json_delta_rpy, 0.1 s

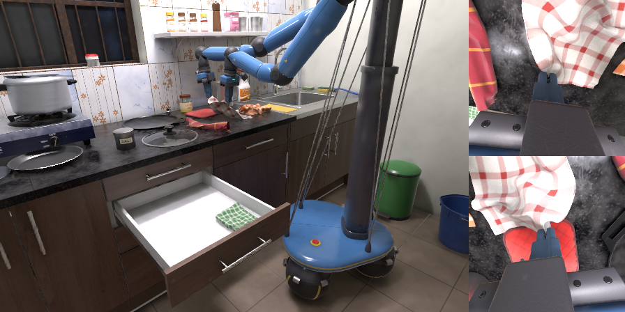R 685 -206 927, -14 9 -99, 55 84 0, 2. L 554 -116 921, 14 -9 -99, -54 -84 0, 2. Base. Camera 215 1294 1182, 20 -91 -37, -98 -21 -4

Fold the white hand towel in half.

{"right": {"grip": 0.01}}
